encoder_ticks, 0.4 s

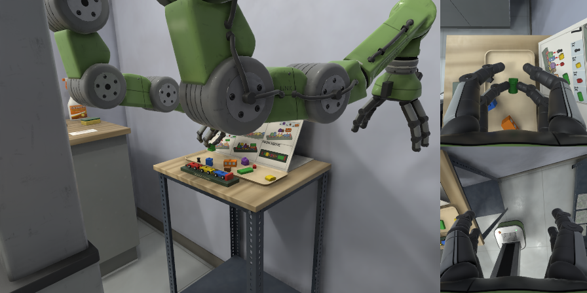R joints 13 11 63 46 126 149 -150, 592 -288 204, 13 9 -99, -19 -97 -12, 126, tips 18 -74 147, 18 74 147, -18 74 147, -18 -74 147. L joints 3 9 57 28 113 109 -41, 593 353 77, 3 53 -85, 100 -5 1, 30, tips 18 23 147, 18 -23 147, -18 -13 144, -18 13 143. Torso joints 773. Base. Camera -179 -492 389, 67 68 -28, 70 -71 -4
2201,2178,2763,2568,3485,3747,344,126,18,-74,147,18,74,147,-18,74,147,-18,-74,147,2078,2150,2699,2364,3335,3293,1577,30,18,23,147,18,-23,147,-18,-13,144,-18,13,143,773,0,0,2048

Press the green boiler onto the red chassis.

2201,2181,2759,2568,3487,3744,346,126,18,-74,147,18,74,147,-18,74,147,-18,-74,147,2050,1856,2902,2500,3274,3404,1537,30,18,23,146,18,-23,147,-18,2,137,-18,-1,137,773,0,0,2048
